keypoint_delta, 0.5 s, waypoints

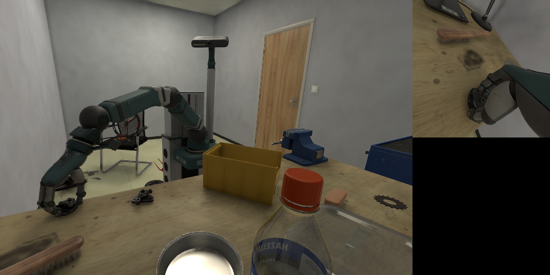R -347 310 439, 2 100 -1, -46 0 -89, 35, tips 15 19 124, 21 73 125, 4 65 126. Camera 326, 1 26 96, 100 -3 0

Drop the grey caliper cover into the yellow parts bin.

R541423515492500487511501515t500511499i500496500m500494498
